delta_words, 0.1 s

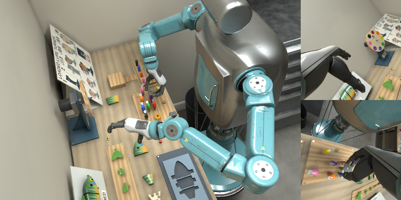R -76 1056 896, -47 87 -14, 83 38 -42, 28, tips 15 24 124, 24 67 125, 6 66 126. L -160 918 575, -50 86 10, 83 51 -20, 96, tips 15 12 123, 21 -106 124, 4 -106 125. Base. Camera 1182, -6 78 62, 100 8 0

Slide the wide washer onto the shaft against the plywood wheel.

R left 49 up 19 near 17 tipnear 4 tipleft 14 close 15t500504499i500499499m500497499 L right 0
